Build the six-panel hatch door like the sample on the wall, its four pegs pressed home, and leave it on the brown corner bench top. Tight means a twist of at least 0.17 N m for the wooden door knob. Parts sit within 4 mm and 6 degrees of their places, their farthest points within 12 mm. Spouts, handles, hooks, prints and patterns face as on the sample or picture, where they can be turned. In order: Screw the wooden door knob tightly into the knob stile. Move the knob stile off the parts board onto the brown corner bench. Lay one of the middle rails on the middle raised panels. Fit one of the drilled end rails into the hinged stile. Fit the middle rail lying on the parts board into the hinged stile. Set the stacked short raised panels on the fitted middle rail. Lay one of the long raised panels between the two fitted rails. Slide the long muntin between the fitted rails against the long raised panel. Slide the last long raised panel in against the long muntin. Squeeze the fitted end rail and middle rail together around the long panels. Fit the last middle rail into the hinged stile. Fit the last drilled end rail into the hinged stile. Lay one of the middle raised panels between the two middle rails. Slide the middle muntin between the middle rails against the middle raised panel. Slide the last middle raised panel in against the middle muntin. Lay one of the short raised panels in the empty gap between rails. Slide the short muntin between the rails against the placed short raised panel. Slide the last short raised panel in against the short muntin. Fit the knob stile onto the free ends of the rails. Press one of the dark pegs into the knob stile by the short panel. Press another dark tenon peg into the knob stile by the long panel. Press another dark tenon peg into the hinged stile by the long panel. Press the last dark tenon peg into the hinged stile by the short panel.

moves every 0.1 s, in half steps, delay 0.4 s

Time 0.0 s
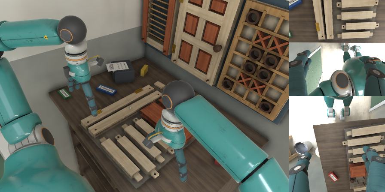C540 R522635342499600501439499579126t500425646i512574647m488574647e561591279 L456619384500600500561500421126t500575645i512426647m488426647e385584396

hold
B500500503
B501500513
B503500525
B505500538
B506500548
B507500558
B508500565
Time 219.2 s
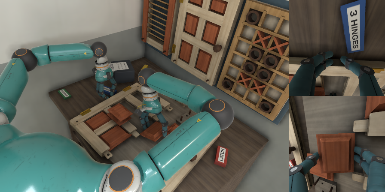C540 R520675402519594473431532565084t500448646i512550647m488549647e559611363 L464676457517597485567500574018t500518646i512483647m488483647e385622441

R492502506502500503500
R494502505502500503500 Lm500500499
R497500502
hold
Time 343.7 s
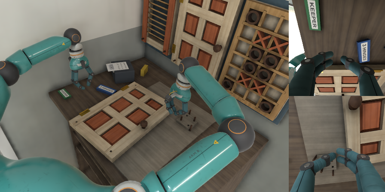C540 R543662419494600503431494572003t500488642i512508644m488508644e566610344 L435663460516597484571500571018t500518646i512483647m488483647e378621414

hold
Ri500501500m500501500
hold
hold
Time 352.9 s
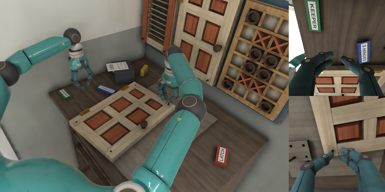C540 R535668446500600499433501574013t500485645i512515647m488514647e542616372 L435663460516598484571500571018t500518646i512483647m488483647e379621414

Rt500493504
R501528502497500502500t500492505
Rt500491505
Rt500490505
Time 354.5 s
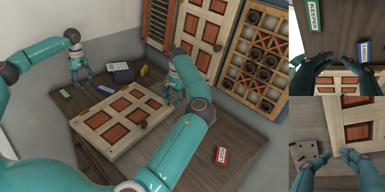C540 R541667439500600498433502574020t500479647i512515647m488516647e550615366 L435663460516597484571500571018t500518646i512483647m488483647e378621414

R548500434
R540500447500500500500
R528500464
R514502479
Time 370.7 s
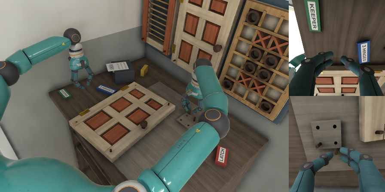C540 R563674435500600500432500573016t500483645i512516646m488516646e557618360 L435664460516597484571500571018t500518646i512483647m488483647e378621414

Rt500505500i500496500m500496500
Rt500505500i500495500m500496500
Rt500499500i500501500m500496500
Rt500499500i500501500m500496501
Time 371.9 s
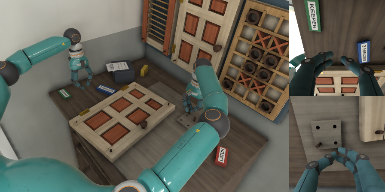C540 R563674435500600500432500573000t500494645i512510647m488504645e557618360 L435664460516597484571500571018t500518646i512483647m488483647e378621414

R500462500
R482456496
R450460490e499470488
R419470486e502472483
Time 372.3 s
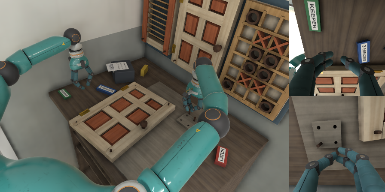C540 R563672435500600500432500573000t500494645i512510647m488503644e557618360 L435664460516597484571500571018t500518646i512483647m488483647e378621414

R398482481500500503500e503480488
R387492480501500504500e501484492
R386500478501500504500e496486498
R386500478e489488506
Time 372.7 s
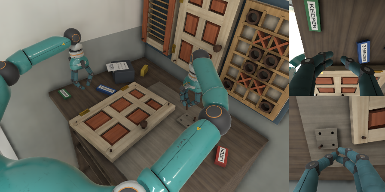C540 R556663433500600500432500573000t500494645i512510647m488503644e556613359 L435664460515597484571500571018t500518646i512483647m488483647e379621414

R386500478500500503500e482488513
R386500481501500504500e476486518
R384500479499500506500
R386500478
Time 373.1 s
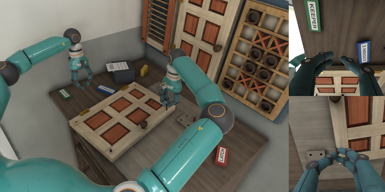C540 R531662429498600501432498573000t500494645i512510647m488503644e556609357 L435664460516597484571500571018t500518646i512483647m488483647e378621414

R387500480500500503500
R386500481501500504500e454486529
R386500481e449484528
R387500480e443486530
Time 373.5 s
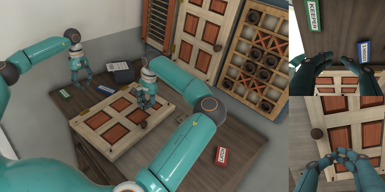C540 R506662424496600501432496573000t500494645i512510647m488503644e551607361 L435664460516597484571500571018t500518646i512483647m488483647e378621414

R386500478501500504500e440488530
R386500481t500507497i500487495
R387502480501500504500
R390500480
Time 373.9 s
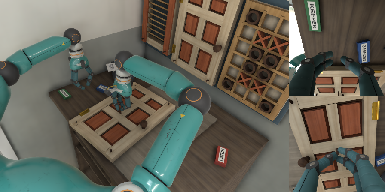C540 R480662419494600501432495573000t500494645i512510647m488503644e541604367 L435664460515598484571500571018t500518646i512483647m488483647e379621414

R398500481e427494520
R416504485500500503500e438496514
R440506490e456498508
R465506494501500502500
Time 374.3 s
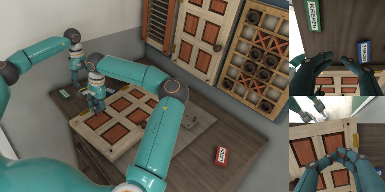C540 R455662414491600501432493573000t500494645i512510647m488503644e526602374 L435664460516598484571500571018t500518646i512483647m488483647e378621414

R488504497
R499504498
hold
hold
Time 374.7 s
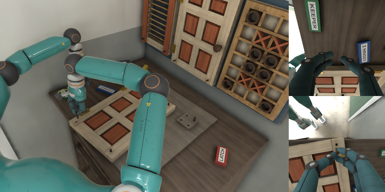C540 R438663411490599501432492573000t500494645i512510647m488503644e512601378 L435664460516597484571500571018t500518646i512483647m488483647e378621414

hold
hold
hold
R500502500500500503500
R500506497500500507500
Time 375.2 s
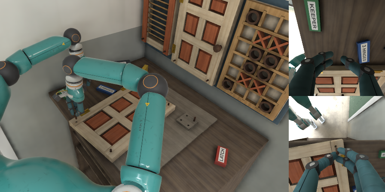C540 R437663411490599502433492573000t500494645i512510647m488503644e511601378 L435664460516597484571500571018t500518646i512483647m488483647e378621414

R502508496500500507500
R502510496
R499512498
R500512500
R500510500
R500508500
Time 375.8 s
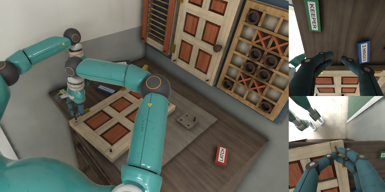C540 R437664410486599502433489573000t500494645i512510647m488503644e513602378 L435664460516597484571500571018t500518646i512483647m488483647e378621414

R500508500
R500508500
R500510500
R500510500
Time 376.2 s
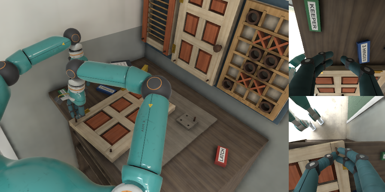C540 R437667410486599502433489573000t500494645i512510647m488503644e514603378 L435664460516597484571500571018t500518646i512483647m488483647e378621414

R500510500
R500512500
R500510500
hold
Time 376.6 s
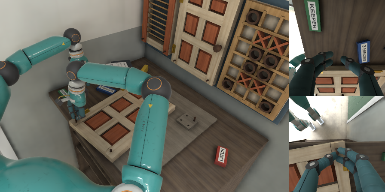C540 R437668410486599502433489573000t500494645i512510647m488503644e514604379 L435664460516597484571500571018t500518646i512483647m488483647e378621414

hold
hold
Rt500504498i500493497m500499499
Rt500501500i500499500m500499500
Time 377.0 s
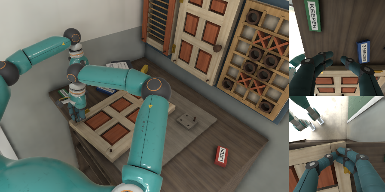C540 R437671410486599502433489573000t500494645i512510647m488503644e514606379 L435664460516597484571500571018t500518646i512483647m488483647e378621414

Rt500498500i500502500m500502500
Rt500497500i500503500m500503500
Rt500496499i500504499m500505500
Rt500493500i500506500m500507501
Ri500504499m500507501
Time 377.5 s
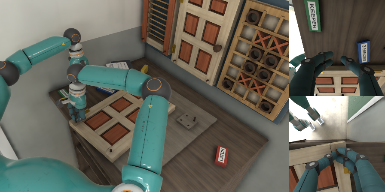C540 R437671410486599502433489573000t500493645i512510647m488503644e514606379 L435664460516597484571500571018t500518646i512483647m488483647e378621414

Ri500501500m500506502
Rt500498500m500505501
Rm500503501
R498490501t500499500
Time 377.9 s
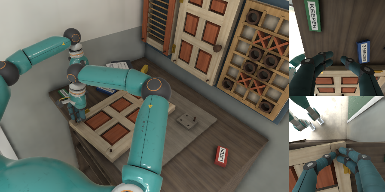C540 R437671410486599502433489573005t500489645i512514647m488508645e514606379 L435664460516597484571500571018t500518646i512483647m488483647e378621414

R497474502499500498500
R488472504498500491500
R479486508498500481500
R477498510499500478500
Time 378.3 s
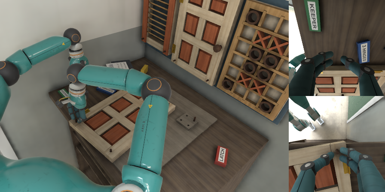C540 R437671410486599502433489573013t500485645i512516647m488514646e514606379 L435664460516597484571500571018t500518646i512483647m488483647e378621414

R485508506499500486500
R494512502500500493500
R500516500e488500501
R500522497499500498500
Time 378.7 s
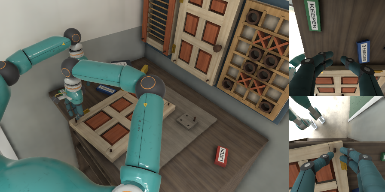C540 R435666411493600501432495573014t500484645i512515647m488514646e507603379 L435664460516598484571500571018t500518646i512483647m488483647e378621414

R500528497
R500530500
R500530500498500501500t500496503
R500524500
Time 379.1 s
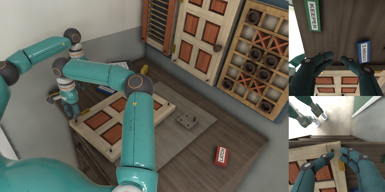C540 R433668412500600500432500574013t500485645i512515647m488514646e500603380 L435663460516598484571500571018t500518646i512483647m488483647e378621414

Rt500494504
hold
Rt500492505
Rt500491505
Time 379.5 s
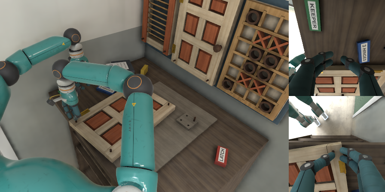C540 R433670411501600499432501574010t500487643i512515647m488514646e500604380 L435663460516598484571500571018t500518646i512483647m488483647e378621414

Rt500491505
R500526500t500490505
R498518501t500489505i500501500m500502501
R498502504t500488505
R508490504m500502500
R528486504500500500500t500492502
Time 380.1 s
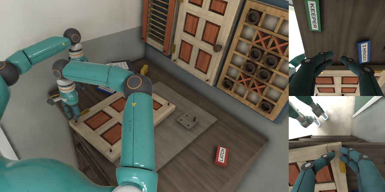C540 R433669412501600499432501574011t500487644i512515647m488514646e500604380 L435663459516598484571500571018t500518646i512483647m488483647e378621414

R555484504t500504498
R581488504t500507497e573488488
R600492507e587490482
R612494509t500504498e595496476
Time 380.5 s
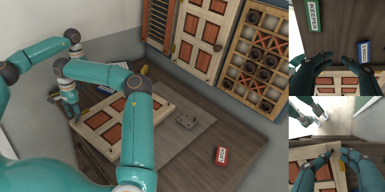C540 R434668412501600499432502574023t500476649i512516647m488516647e500604380 L435664460516597484571500571018t500518646i512483647m488483647e378621414

R617496510e592502473
R617498510e590504467
R616498508500500500500e585508464
R616498508e579506458
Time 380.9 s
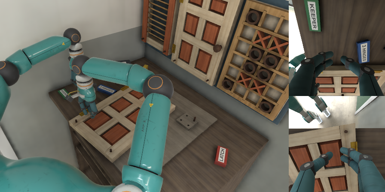C540 R453666414501600499432501573017t500482646i512516647m488516646e515602377 L435663460516597484571500571018t500518646i512483647m488483647e378621414

R617500510e572506456
R617498510500500500500e568512457
R616500508e560514457
R616502508e553512458
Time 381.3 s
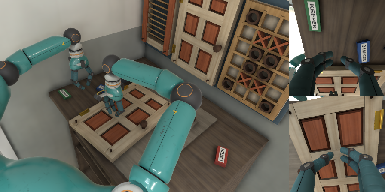C540 R479665416500600499432501574016t500483646i512516647m488516646e535603370 L435664460516597484571500571018t500518646i512483647m488483647e378621414

R616500508500500500500e547512460
R614502509e540512463
R616504511e533514468
R617504510e528514471
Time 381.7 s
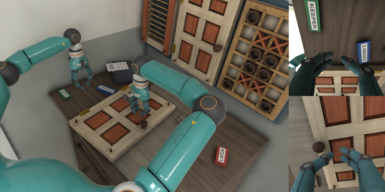C540 R506665418500600500432500573016t500483645i512516647m488516646e550605360 L435664460516597484571500571018t500518646i512483647m488483647e378621414

R617504510e524512475
R616504508
R609504508
R599508508
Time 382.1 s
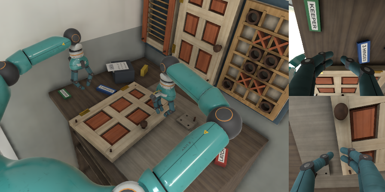C540 R532665420500600500432500573016t500483645i512516647m488516646e560608352 L435664460516597484571500571018t500518646i512483647m488483647e378621414

R579508508
R554506505
R530502503
R511500502
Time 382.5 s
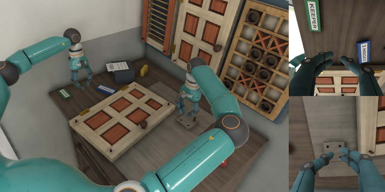C540 R557666422500600499432500574016t500483645i512516647m488516646e564611348 L435664460516598484571500571018t500518646i512483647m488483647e378621414

R501500502500500500500
R500500500
hold
hold
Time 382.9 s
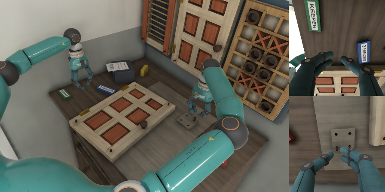C540 R567667423500600500432500574016t500483645i512516647m488516646e565614348 L435664460516598484571500571018t500518646i512483647m488483647e378621414

R500510500
R501522502
R501524502
R500520503e500502500
R498516501e500500500
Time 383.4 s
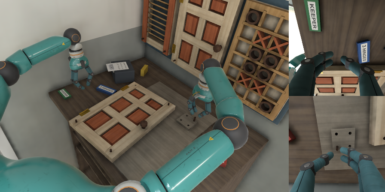C540 R567667423500600500432500573016t500483645i512516647m488516646e565614348 L435664460516597484571500571018t500518646i512483647m488483647e378621414

R500514500e500500497
R500510500e500500500
Re500500497
hold
